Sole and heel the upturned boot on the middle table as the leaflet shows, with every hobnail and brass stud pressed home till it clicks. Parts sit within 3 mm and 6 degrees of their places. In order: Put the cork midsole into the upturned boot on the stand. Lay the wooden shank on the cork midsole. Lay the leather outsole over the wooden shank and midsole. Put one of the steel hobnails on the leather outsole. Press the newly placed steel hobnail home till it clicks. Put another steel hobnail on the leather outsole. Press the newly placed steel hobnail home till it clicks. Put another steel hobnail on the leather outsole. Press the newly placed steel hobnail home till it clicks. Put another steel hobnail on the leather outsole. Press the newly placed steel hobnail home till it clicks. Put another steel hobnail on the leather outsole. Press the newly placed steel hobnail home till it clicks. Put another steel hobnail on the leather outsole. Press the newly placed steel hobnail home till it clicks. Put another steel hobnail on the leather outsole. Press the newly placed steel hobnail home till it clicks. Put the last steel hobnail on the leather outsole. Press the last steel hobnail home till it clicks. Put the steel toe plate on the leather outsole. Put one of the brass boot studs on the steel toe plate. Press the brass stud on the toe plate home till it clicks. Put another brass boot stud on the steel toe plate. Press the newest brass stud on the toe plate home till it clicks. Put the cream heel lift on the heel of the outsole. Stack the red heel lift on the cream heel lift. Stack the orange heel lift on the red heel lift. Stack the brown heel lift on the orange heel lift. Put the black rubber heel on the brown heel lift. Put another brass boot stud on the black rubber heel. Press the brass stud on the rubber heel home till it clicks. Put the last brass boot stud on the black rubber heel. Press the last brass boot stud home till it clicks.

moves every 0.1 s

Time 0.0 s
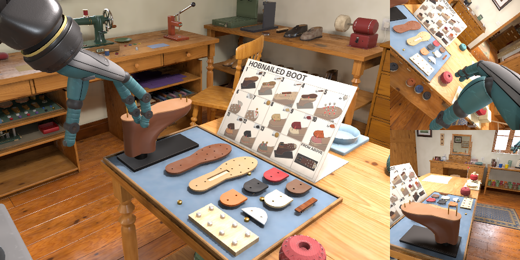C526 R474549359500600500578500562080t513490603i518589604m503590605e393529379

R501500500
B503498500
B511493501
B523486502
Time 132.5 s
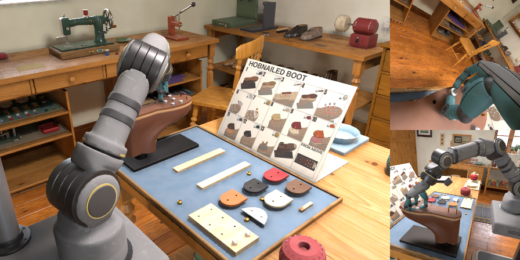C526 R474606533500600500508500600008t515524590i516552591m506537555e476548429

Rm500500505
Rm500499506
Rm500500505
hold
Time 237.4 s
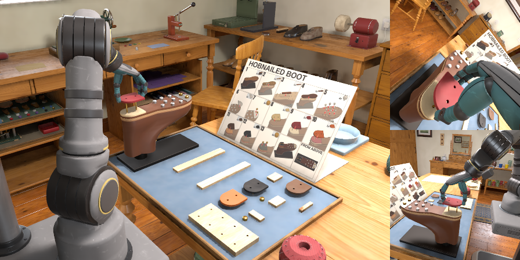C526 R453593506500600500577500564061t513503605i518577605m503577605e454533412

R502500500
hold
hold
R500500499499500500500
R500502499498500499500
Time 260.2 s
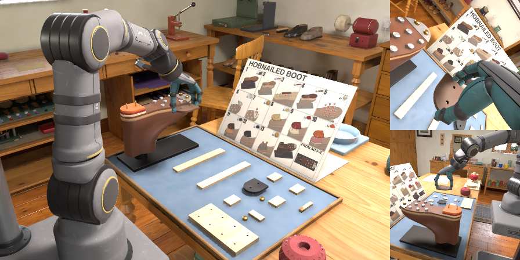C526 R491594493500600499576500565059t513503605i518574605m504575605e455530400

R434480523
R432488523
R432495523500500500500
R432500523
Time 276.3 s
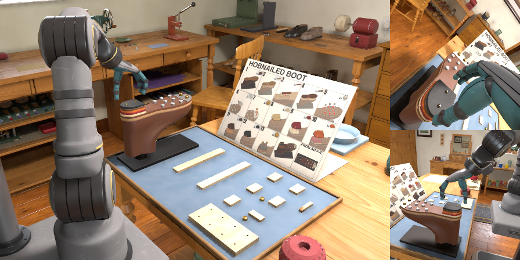C526 R453590507499600502578499563071t512497605i518581606m503581605e448532410

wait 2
Rt500499500i499501500m500495499
Rt500497500i498504500m500477493
Rt500494499i496506499m501460475
Rt500494498i496506498m502463462
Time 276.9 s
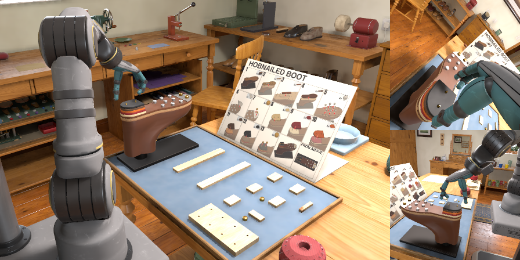C526 R453590507500600502578499563065t512494604i516586605m504558597e448532410

hold
hold
Rt500498500m500498494
Rm500500496
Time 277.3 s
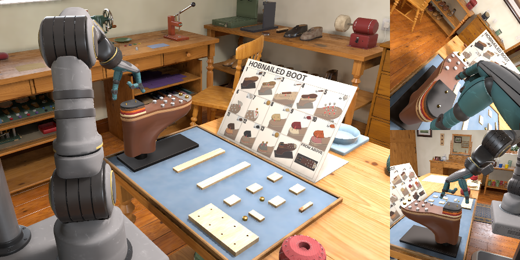C526 R453590507500600502578499563059t512490603i513586605m505536566e448532410

hold
hold
Rm500500499
R503499498t501503501i500497501
R513499493498498500500t501508501i500492497
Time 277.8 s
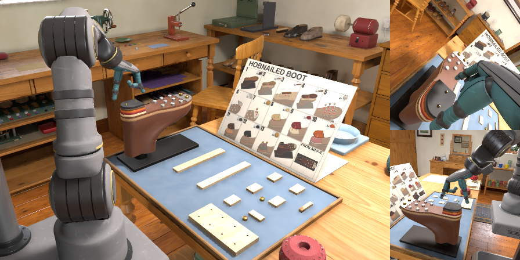C526 R453590506500600502578499563058t513490604i513585605m505537563e448532410

R526498486496496500500t500511498i500488491
R542498478494493501500t500512492i500489488
R555498471493491501500t500512487i500491488
R564498466492490501500t500511489i500490494
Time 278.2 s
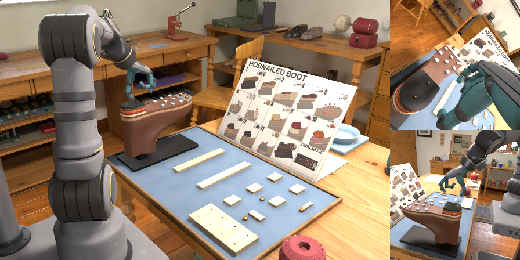C526 R465590500499600496573503568034t513506595i513569593m505537563e450531406

R568499464492489501500t500511493i501490497
R568504463493489501500t501510497i501494499
R566512464494489501500t501508499i501495500
R564523465496490501500t500504499i500496500
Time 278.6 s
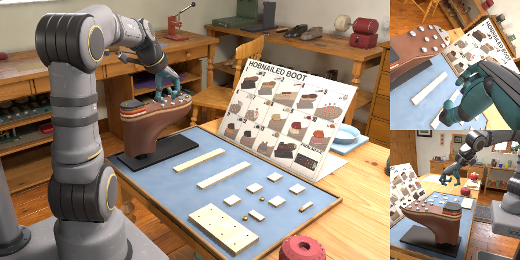C526 R485592489499599488565509575019t514517591i514560592m505537563e453530398

R561532466497490501500t500501500
R559539467498490502500i500498500
R557542467500491501500t500502500
R557543468501491501500t500500499i500498500
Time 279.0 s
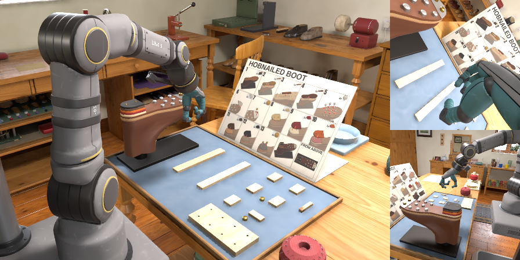C526 R503603480498599487557512582016t514519591i514558592m505537563e455530397

R557543468502491500500t500504499i501495499m500500498
R557543467503491500500t500501500i500499500m501500500
R557544467504491500500t500504500i500497499m500500499
R557544466504491500500t500501500i499503500m500500501e526509524
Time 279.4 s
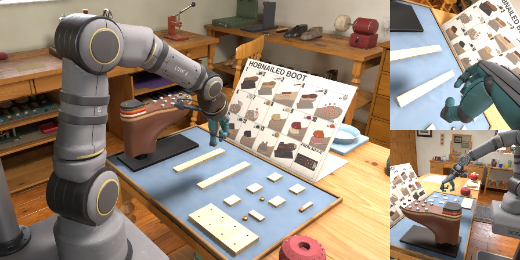C526 R519616470498599489549510587012t514521590i515555591m505537562e460531401

R557544467505491500500e533512524
R557543467506490499500e541516522
R556543468507490499500i500501500
R553544470507491498500
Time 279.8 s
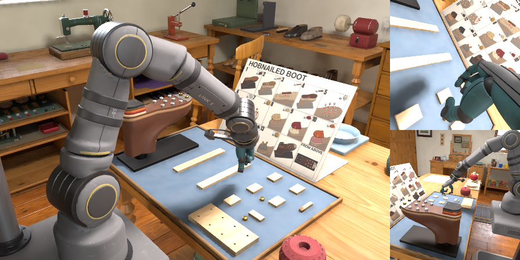C526 R536630461499600494540506592013t514521590i514558591m505537562e471535409

R546544473507492498500
R534541481
R521535488
R510524494
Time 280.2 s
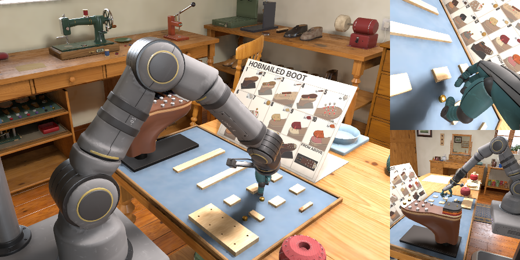C526 R547642455500600499535501594013t514521590i514558591m505537562e484542411

R504514497501499500500
hold
hold
R500500500
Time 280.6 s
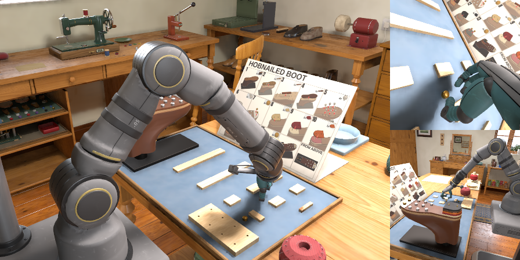C526 R547644455500600500534500594013t514521590i514558591m505537562e487544411

hold
hold
hold
hold
R499500501
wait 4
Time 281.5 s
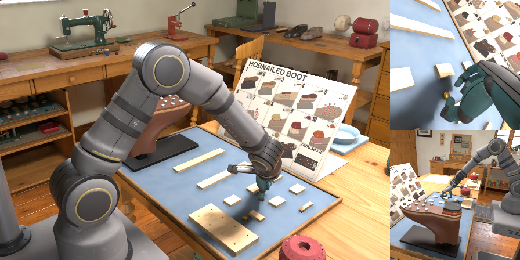C526 R547644455500600500534500594013t514521590i514558591m505537562e487544411

R501506499
R501512499
R501516499
R501515500
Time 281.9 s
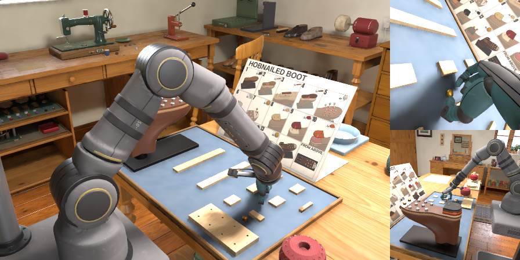C526 R547647455500600500534500594013t514521590i514558591m505537562e488545412

R500511500
hold
hold
Rt501502501i500498501
Rt501504501i500496501
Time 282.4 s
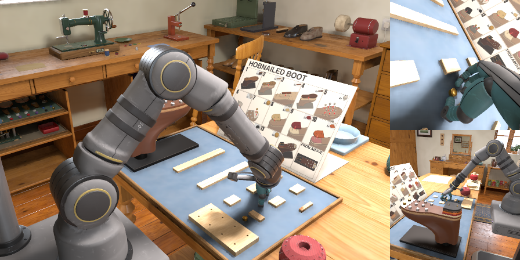C526 R547649455500600500534500594013t514522590i514558591m505537562e490546412

hold
Rt500504500i500496501
Ri500495501
hold
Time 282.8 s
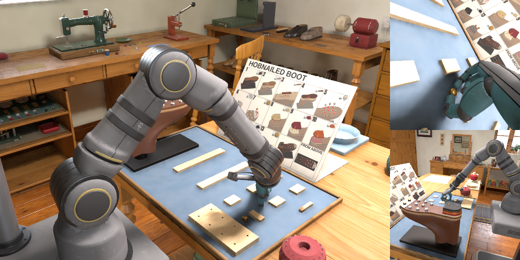C526 R547649455500600500534500594006t514526591i515553591m505537562e490546412

Rt500502500i500495500
Rt500502500i500495500
Rt500499500i500500501
Rt500500499i500499499m500500499
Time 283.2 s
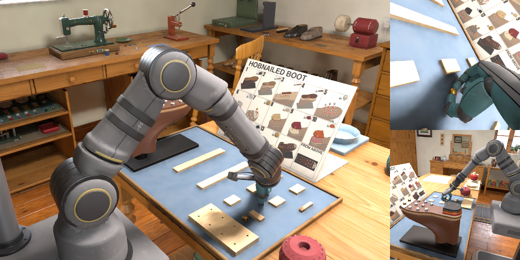C526 R547649455500600500534500594003t514527591i515549592m505537562e490546412

Rt501502498i501498498m500500497
hold
Rt501503499i501496499m500500497
Ri500497500m500500497
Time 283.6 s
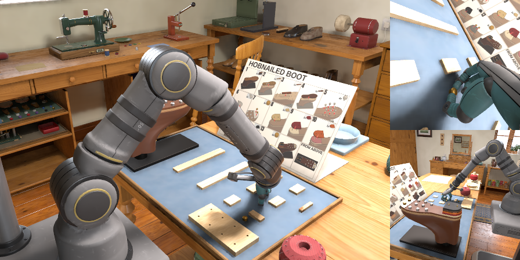C526 R547649455500600500534500594003t515527589i516549590m505537559e490546412

hold
Rm500500497
hold
hold
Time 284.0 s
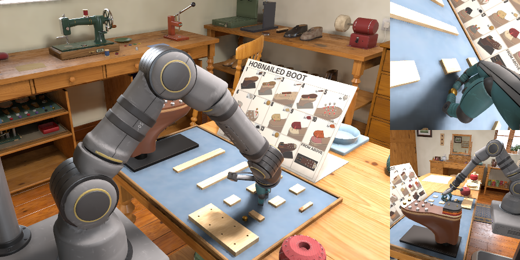C526 R547649455500600500534500594003t515527590i515548591m505537556e490546412

R500497500t500504499i500497499m500501498
R500492500
R499482501
R496471502
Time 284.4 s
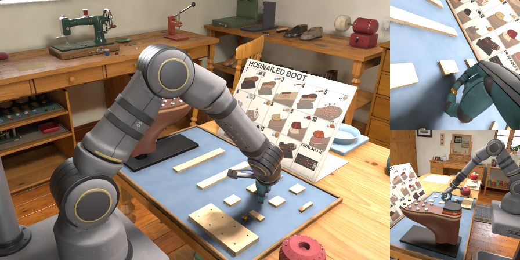C526 R547647455500600500534500594003t515528590i515549591m505538554e489545412

R484464509500498500500
R471460516500497500500
R457459523500495500500
R448459527500495500500
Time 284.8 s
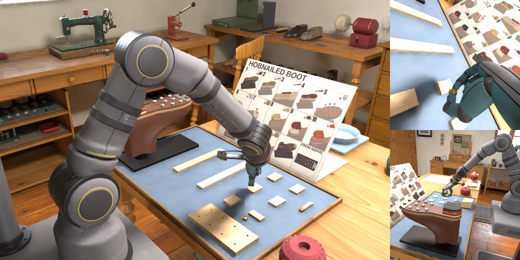C526 R538635460501600500531500595003t515528590i515549591m505538554e480539409

R443459529500494500500
R441460530500494500500
R440460531500493501500
R441460531500493501500
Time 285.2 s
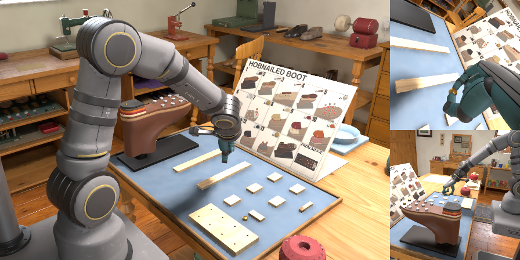C526 R520623469501600500525500597003t515528590i515549591m505538554e467532404

R441459531500493501500
R441459531500494501500
R441459531500494500500
R440459531500494500500
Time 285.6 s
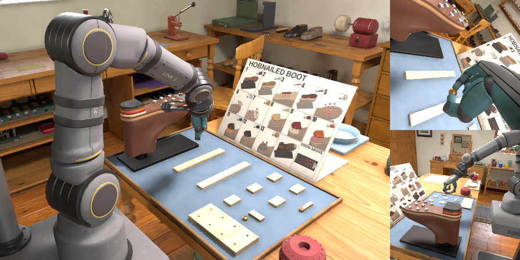C526 R502611478501600500518500598003t515528590i515549591m505538554e458530397

R441459531500494500500
R440460531500494501500
R440462532500494501500
R438466532500494501500
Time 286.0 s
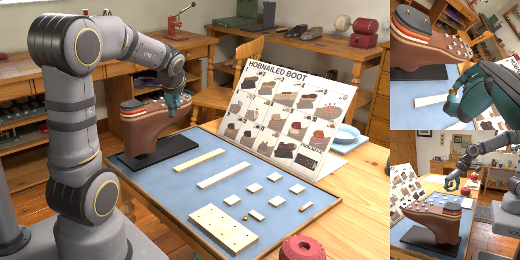C526 R484599487501600500512500599003t515528590i515549591m505538554e453529393

R436474533500493501500
R433483534500493500500
R433492535500493500500
R434499534500493500500
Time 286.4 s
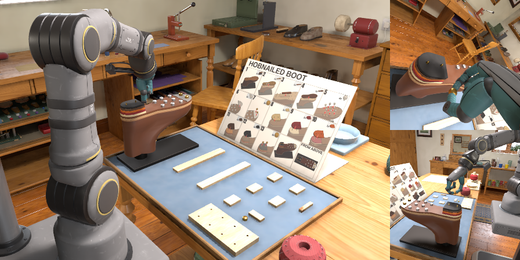C526 R464593498501600499505501600003t515528590i515549591m505538554e452529395

R446505528500494501500
R460509520
R477508512
hold
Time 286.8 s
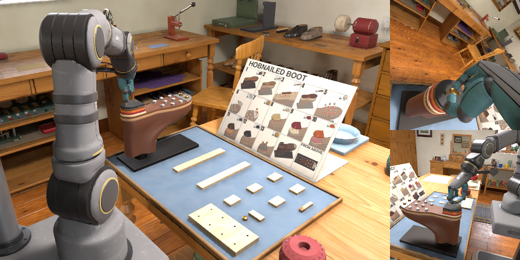C526 R451596504500600499501501600003t515528590i515549591m505538554e453530402

R497502502501499500500
R500500500
hold
hold
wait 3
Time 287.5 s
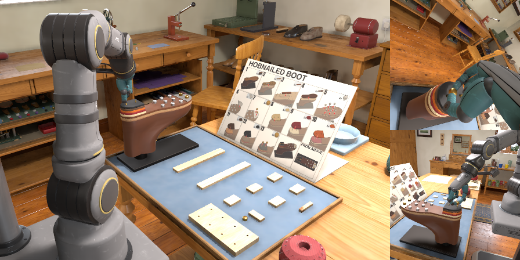C526 R451596504501600500500500600003t515528590i515549591m505538554e453530402

R502499499
Rt500503499i501496498
hold
hold
hold
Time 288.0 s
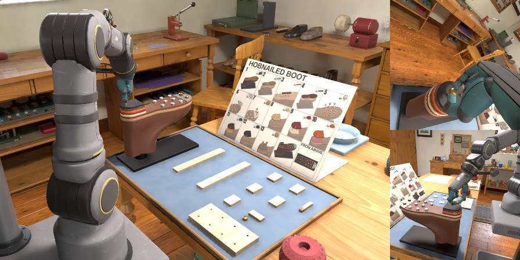C526 R451596504501600500500500600003t515527590i516549591m505538554e453530402

R502503500
R502505500
R502508500
R502508499t500502500i500497499
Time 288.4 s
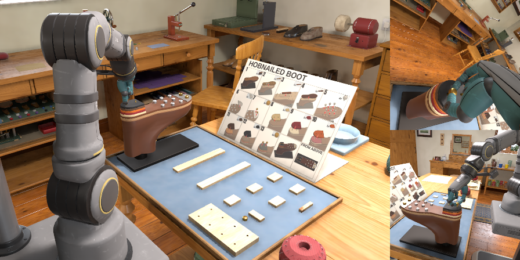C526 R451597504501600500500500600003t515527590i516549591m505538554e453530402

R501506499t500501500i500499500
Rt500499500i500501500
Ri500502500
Rt500498500i500502500
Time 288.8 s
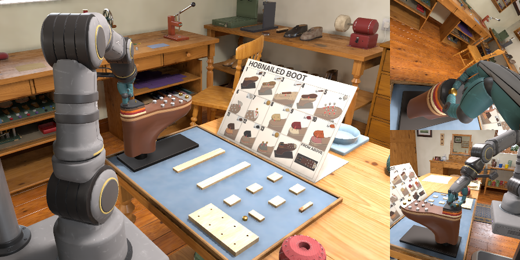C526 R451599504501600500500500600005t514526590i515550591m505538554e453530402

Rt500497500i500503500
Rt500496501
Rt500499500i500503500m500499502
Ri499503500m500499504
Rm500500505
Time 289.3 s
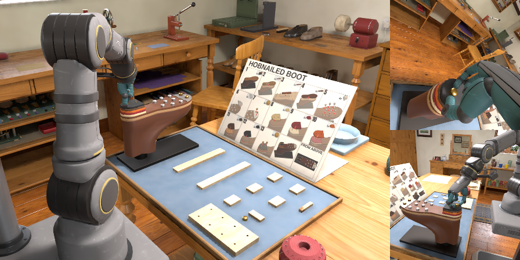C526 R451599504501600500500500600009t514524591i515554591m505537556e453530402

Rm500500505
Rm500500504
Rm500500503
Rm500500502
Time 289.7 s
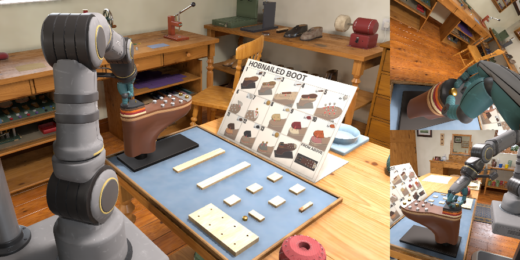C526 R451599504501600500500500600009t514524590i514555591m505537562e453530402

hold
R501498500
R501493499
R501489499t500503500i500497500
R501489499t500505500i500495500
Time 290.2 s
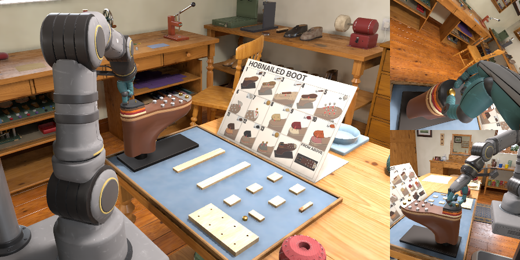C526 R451597504501600500500500600007t514525590i515554592m505537562e453530402

R501492499
Ri500495500
Ri500495500
Ri500495500
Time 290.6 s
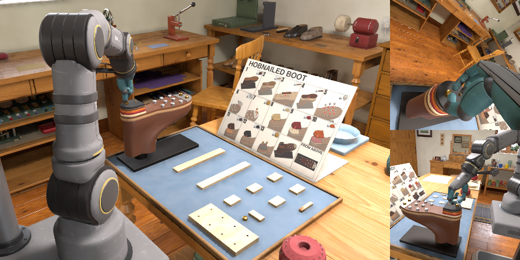C526 R451595504501600500500500600001t514529590i515548592m505537562e453530402

Rt500502500i501495500
Rt500503500i501495499
Rt500504500
Rt500504500
Rt500504500i500499500
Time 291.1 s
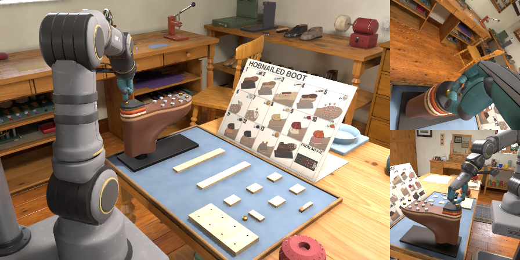C526 R451595504501600500500500600000t514533591i516543591m505537562e453530402

R501502500t500504500
R501505500t500501499i500498499
R501508500t501502498i501497498m500500498
R501509500m500500497
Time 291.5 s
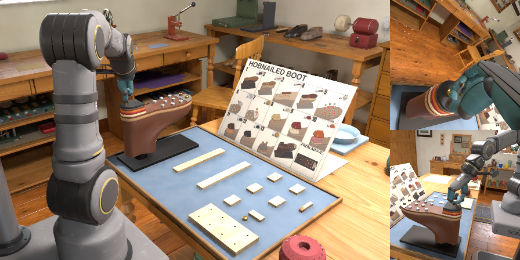C526 R451596504501600500500500600000t514534590i517543591m505537561e453530402

R501510499t501504498i501496498
R501511499i500496499m500500497
R501511499m500500497
hold
Rm500500497
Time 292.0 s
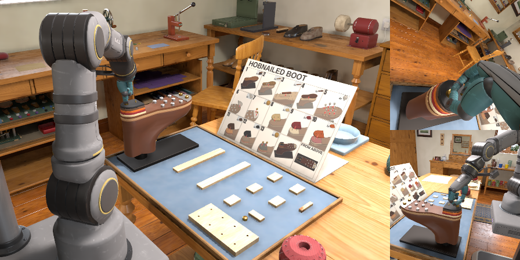C526 R451597504500600501500499600000t514533589i516542590m505537557e453530402

hold
hold
R501499500
R503489498499499500500m500501499
R514485490500496500500t501500501i500501501m500500501
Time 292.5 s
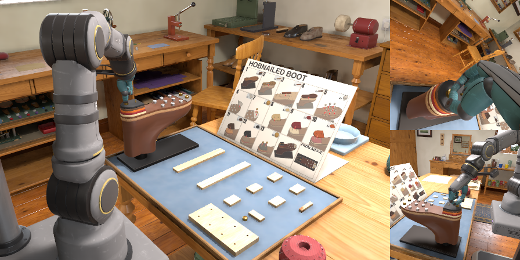C526 R451596504500600500499500600000t514533590i516542591m506537555e453530402

R527483478500492500500t501493502i499510501m500500502
R541487466500488500500t500488500i498515500m500499506
R550493458499485500500t500489500i498514500
R554501455500484500500m500500505
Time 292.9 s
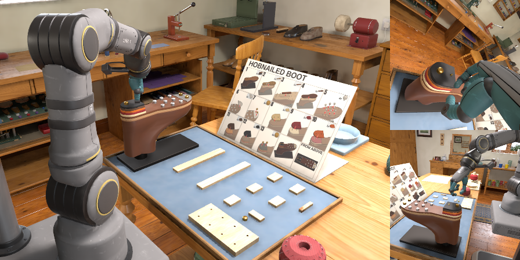C526 R463592494501600500488500599011t514523590i514556591m506536560e452529395

R556509454500483500500
R555519454500483500500
R553526455500483500500
R551532456499484500500
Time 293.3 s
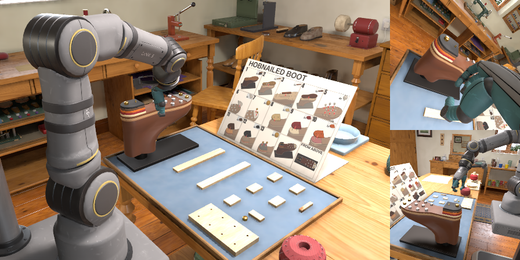C526 R479598481500600500471500596013t514521590i514558591m506537562e452529391

R550535457499484500500
R550536458499485500500
R550536458500485500500
R550536458500485500500
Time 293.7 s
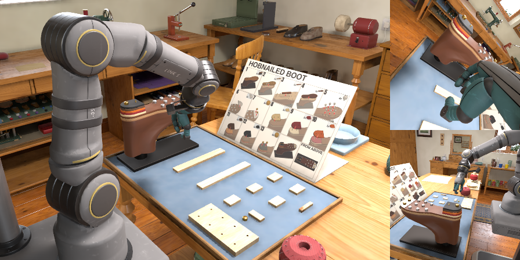C526 R494609468500600500456500590013t514521590i514558591m506537562e457529395

R550537458500485500500
R550537458500484500500
R550537458500485500500
R549537457500485500500e540518528
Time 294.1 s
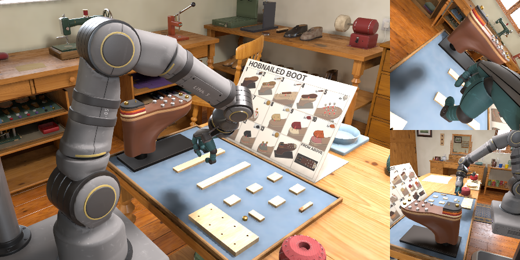C526 R509620456500600500442500582013t514521590i514558591m506537562e467532403

R549537457499485499500
R549537457499485499500
R549537458499485499500
R545538461500486500500
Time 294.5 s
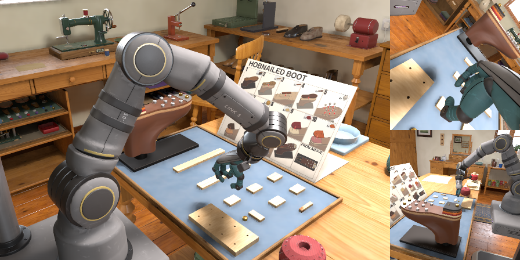C526 R524631443500600500430500571013t514521590i514558591m506537562e480539410

R540539466500488500500
R528537475500491500500
R517533485
R508523493
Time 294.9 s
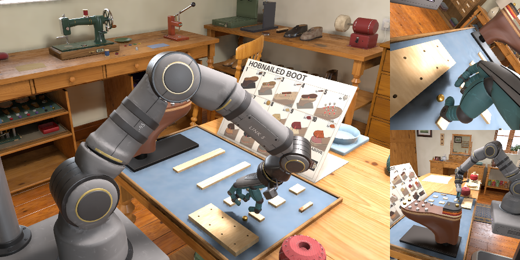C526 R533642436500600500424500565013t514521590i514558591m506537562e492548413

hold
hold
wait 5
R499500500
hold
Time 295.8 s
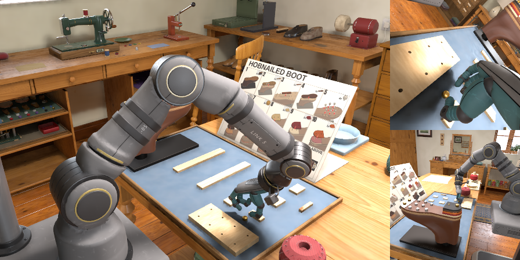C526 R533644435500600500423500564013t514521590i514558591m506537562e493550413

hold
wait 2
R500506500
R500511500
R500516500
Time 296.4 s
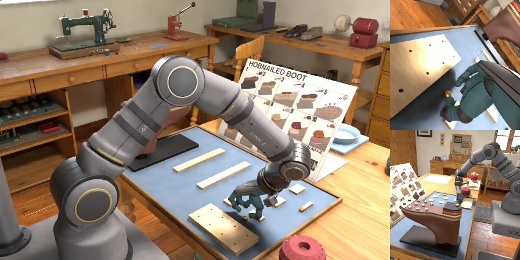C526 R533646435500600500423500564013t514521590i514558591m506537562e494550414

R500515500
R500511500
hold
hold
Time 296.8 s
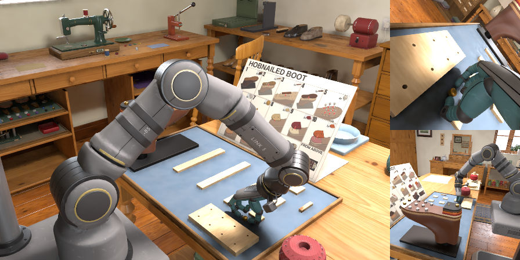C526 R533649435500600500423500564013t514521590i514558591m506537562e495552414

Rt500503500i500498501
Rt500505500i500496501
hold
Ri500496501
Ri500496501
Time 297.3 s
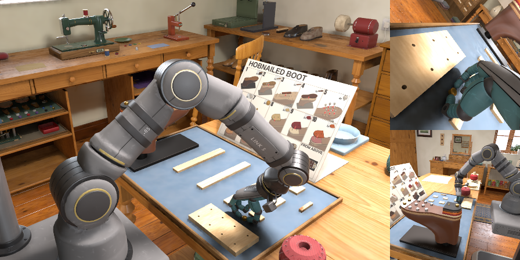C526 R532649436500600500423500564007t515526590i515554591m506537562e495552414

Rt500501500i500496501
Rt500501500i500496500
Rt500502500i500495500
Rt500503500
